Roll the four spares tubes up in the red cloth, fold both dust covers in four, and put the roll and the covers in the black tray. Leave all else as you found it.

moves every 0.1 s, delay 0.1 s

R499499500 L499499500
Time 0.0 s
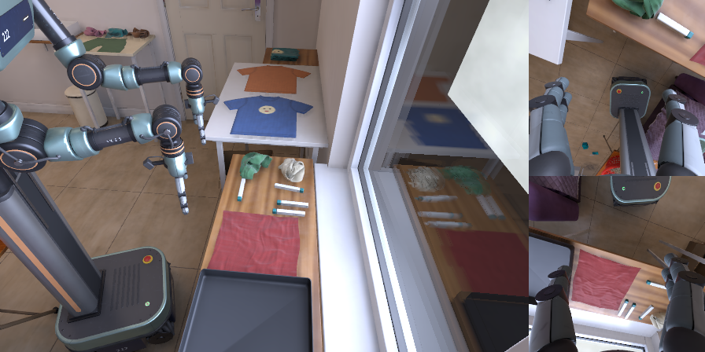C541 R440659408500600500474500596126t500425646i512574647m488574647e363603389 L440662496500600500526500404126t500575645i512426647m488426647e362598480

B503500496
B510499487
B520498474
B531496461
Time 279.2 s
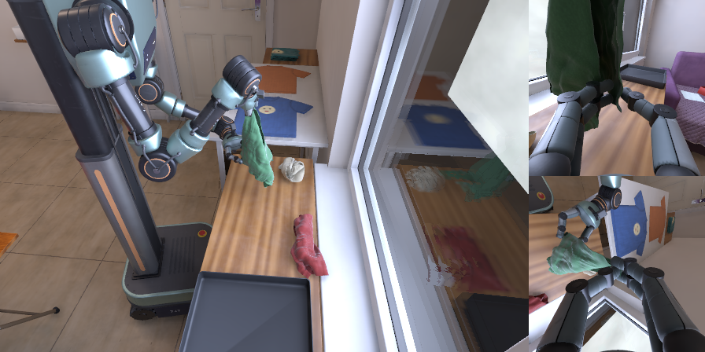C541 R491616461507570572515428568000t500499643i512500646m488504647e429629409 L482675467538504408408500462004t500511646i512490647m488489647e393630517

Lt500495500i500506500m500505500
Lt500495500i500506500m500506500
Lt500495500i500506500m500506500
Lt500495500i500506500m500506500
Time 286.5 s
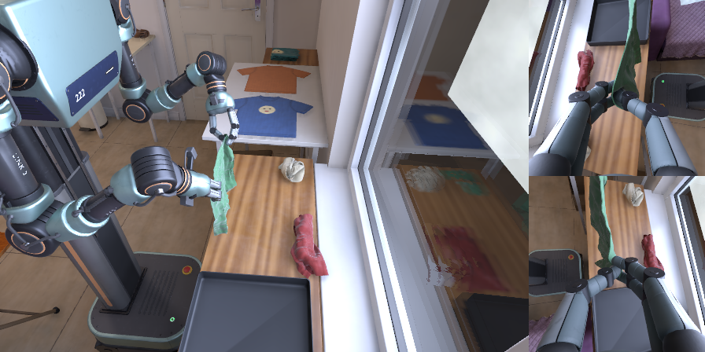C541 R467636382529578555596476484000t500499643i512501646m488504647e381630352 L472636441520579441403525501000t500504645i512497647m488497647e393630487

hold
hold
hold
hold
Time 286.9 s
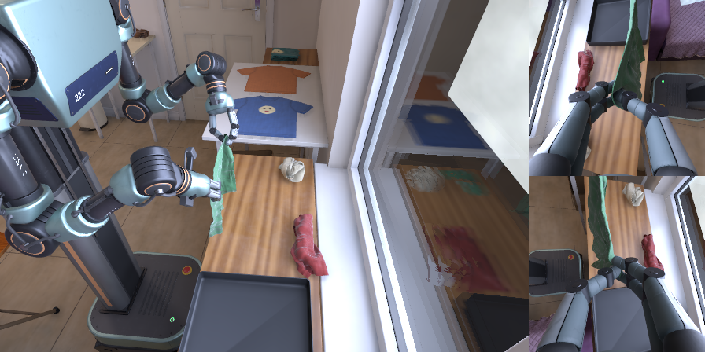C541 R467636383529579555596476484000t500499643i512501646m488504647e381630351 L472636442519579441403524500000t500504645i512498647m488497647e393630487

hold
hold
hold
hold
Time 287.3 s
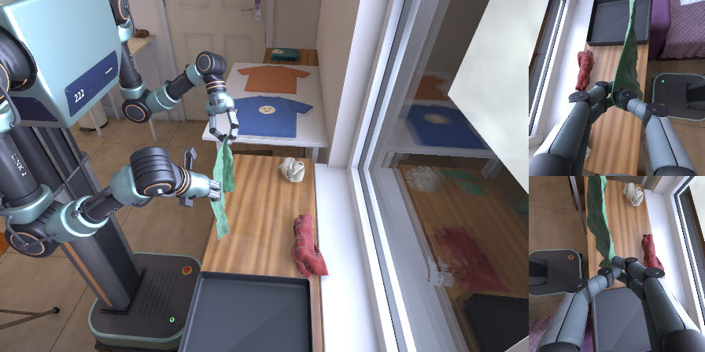C541 R467636383529578555596476484000t500499643i512501646m488504647e381630351 L472636442520579441403524500000t500504645i512498647m488497647e393630487

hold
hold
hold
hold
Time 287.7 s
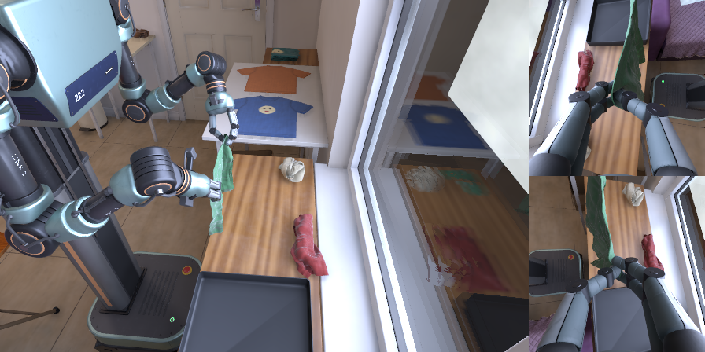C541 R467636383529578555596476484000t500499643i512501646m488504647e381630351 L472636442520579441403524501000t500504645i512498647m488497647e393630487

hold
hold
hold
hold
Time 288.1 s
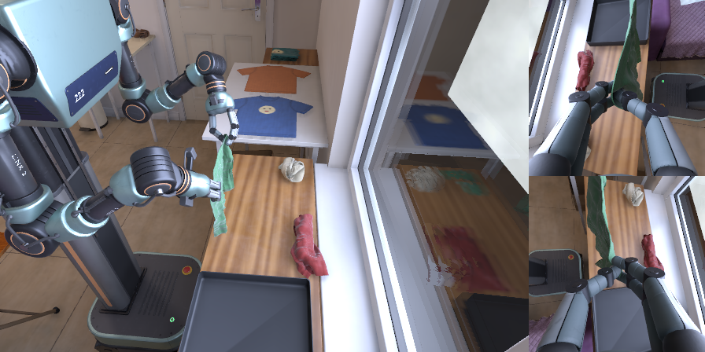C541 R467636383529579555596476484000t500499643i512501646m488504647e381630351 L472636442520579441403524501000t500504645i512498647m488497647e393630487

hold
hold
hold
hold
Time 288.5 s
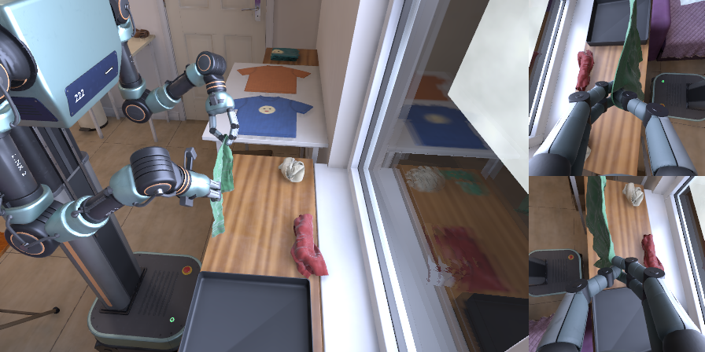C541 R467636383529579555596476484000t500499643i512501646m488504647e381630351 L472636442520579441403524501000t500504645i512498647m488497647e393630487

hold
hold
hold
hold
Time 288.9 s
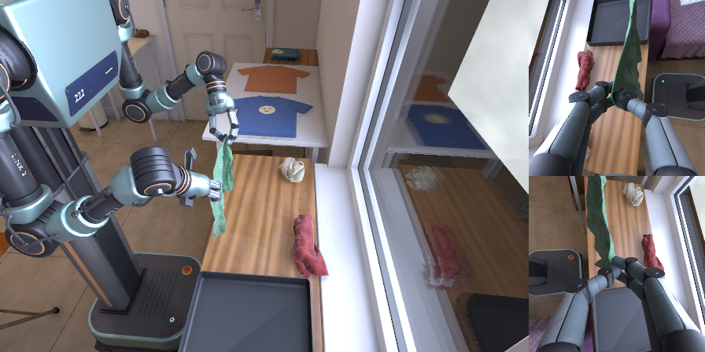C541 R467636383529579555596476484000t500499643i512501646m488504647e381630351 L472636442519579441403524501000t500504645i512498647m488497647e393630487

R497499500 L498499500
R491499501501500500500 L491499501499500500500
R484500501502500501500 L483500502498501501500
R475502502502499502500 L474502503497501502500
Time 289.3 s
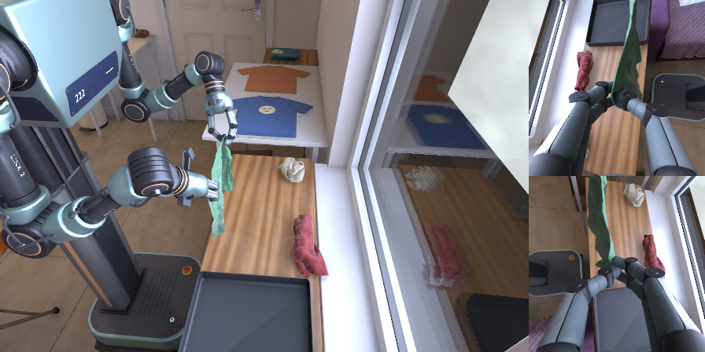C541 R462637383528578556596477484000t500499643i512501646m488504647e378630350 L467637442518578440403523501000t500504645i512498647m488497647e389630490

R469504503503499502500 L470504503497501502500
R471505503 L471505503498501502500
R475507501502499502500 L475507502499501502500
R482510501501499502500 L482509502499501502500
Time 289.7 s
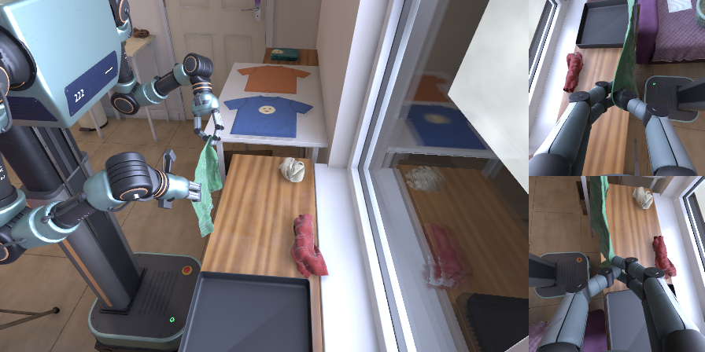C541 R451639385526577559597479484000t500499643i512501646m488504647e365627345 L456639444516577438402521501000t500504645i512498647m488497647e378627498

R488513500500499502500 L488512501500501502500
R491518501499499502500 L492518501501501502500t500475484
R493523501497500502500 L493524500502500502500
R494528501497500502500 L494528500504500501500
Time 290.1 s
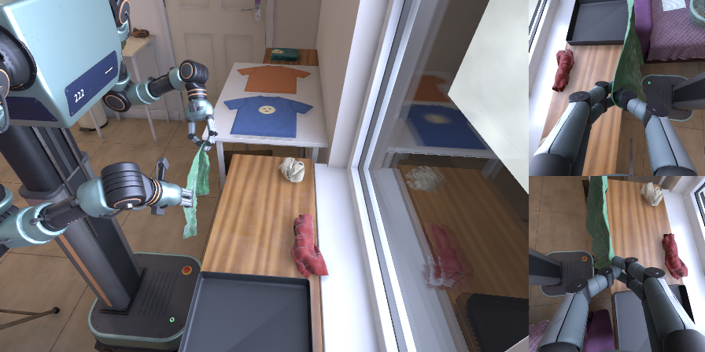C541 R447648385523579557597482486000t500499643i512501646m488504647e359626349 L452648444513579439402518502000t500504645i512498647m488497647e371626496

R495529500496500502500 L496529501504500501500
R498526500496500502500 L498525500504500501500
R502522500497500501500 L501522500504500501500
R508519500497500501500 L508519499503500501500
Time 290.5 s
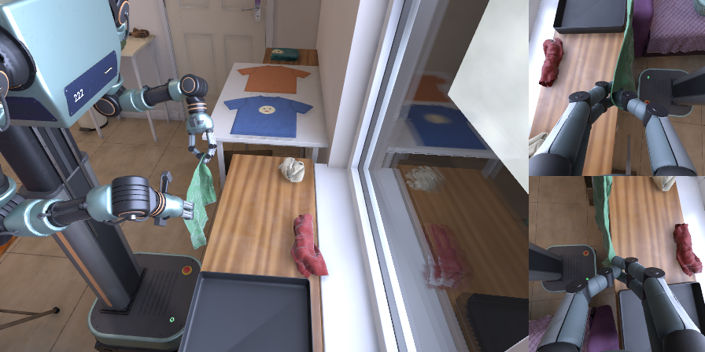C541 R447660385521582554598484487000t500499643i512501646m488504647e357627357 L452660444511582444401516503000t500503645i512498647m488497647e368626487

R515516499497500502500 L515516499503500501500
R521515499497500502500 L521515499503500501500
R526514498497500501500 L526514499503500501500
R528513498498500501500 L528513498502500501500
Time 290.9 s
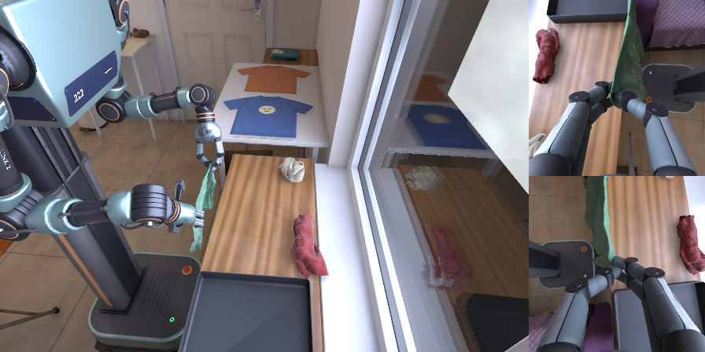C541 R457666384518584551598486488000t500499643i512501646m488503647e366629361 L462666443510584447401514504000t500503645i512498647m488497647e376629482

R528512498498500501500 L528512498502500501500
R525512498497500501500 L526512499502500501500
R523512499 L523512499502500500500
R522512499498500501500 L522512499502500500500
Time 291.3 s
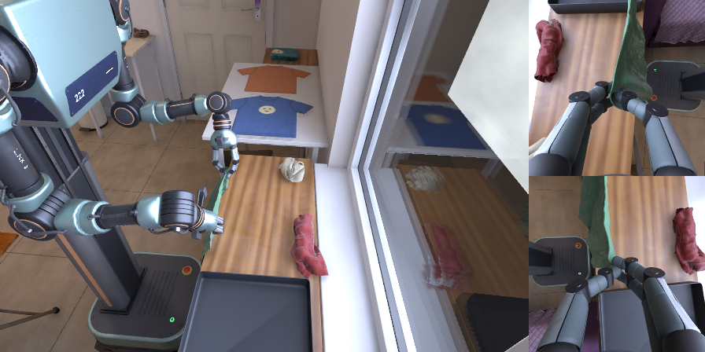C541 R467671383517586549598487488000t500499643i512501646m488503647e378631362 L472672442509586449401513505000t500503645i512497647m488497647e388631479

R522512498498500501500 L522512499502500501500
R523512498498500501500 L523512499502500501500
R523512498498500501500 L523512499502500500500
R523511499498500501500 L523511499502500500500
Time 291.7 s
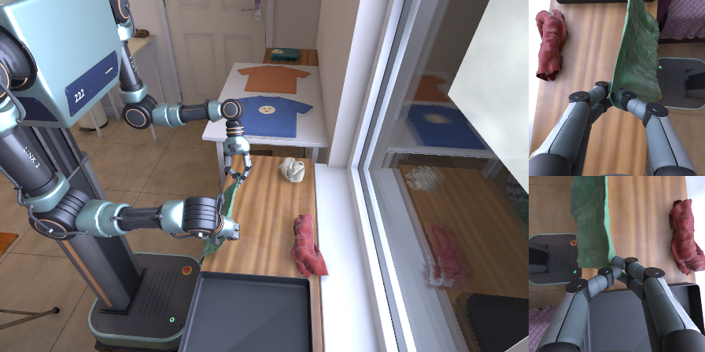C541 R477677382515587546599489489000t500499643i512501646m488503647e389630362 L482677441507587452401511506000t500503645i512497648m488497647e399630477

R522511499498500500500 L522510499502500501500
R523511498498501500500 L523511499502500500500
R523510498498501500500 L523511498502500500500
R523509498498500500500 L522510498502500500500
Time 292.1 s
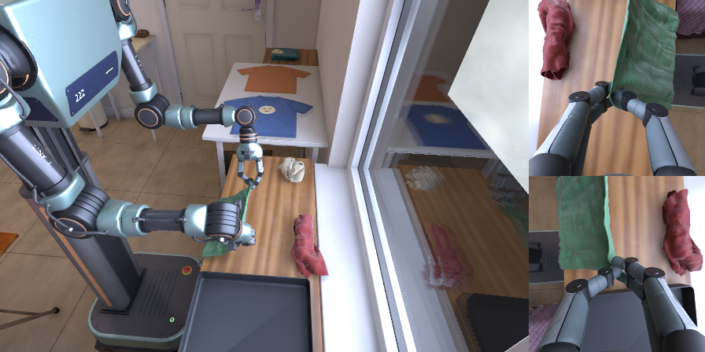C541 R488683382514589544599490489000t500499643i512501646m488503647e400629362 L493683440506589454401510506000t500503645i512497648m488497647e410629475

R523510498498500500500 L523509499502500500500
R523510498497500500500 L523509499502500500500
R522509499 L523509499502499500500
R523508499498501500500 L523509499503499499500
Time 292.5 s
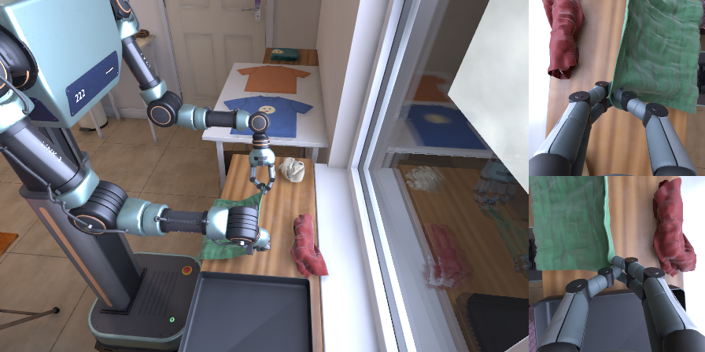C541 R498687381513590542599490490000t500499643i512501646m488503647e411625362 L503687439506590457401509506000t500503645i512497648m488497647e421625473

R524508498497501500500 L523508499503500499500
R524508498497500500500 L524508499503500499500
R523508499497500500500 L524508499
R518506499497500500500 L519506499502500500500
